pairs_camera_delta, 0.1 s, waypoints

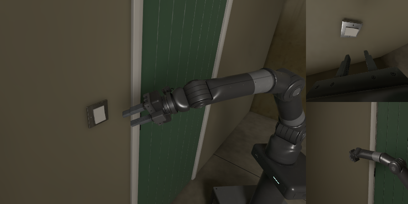R -73 53 647, -91 34 23, 40 60 69, 43. Camera 1569, 5 -89 -46

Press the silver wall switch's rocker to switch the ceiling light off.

position x=+30 y=+3 z=-9 rotation rx=+0.0 ry=+1.6 rz=-3.2 grip=+44
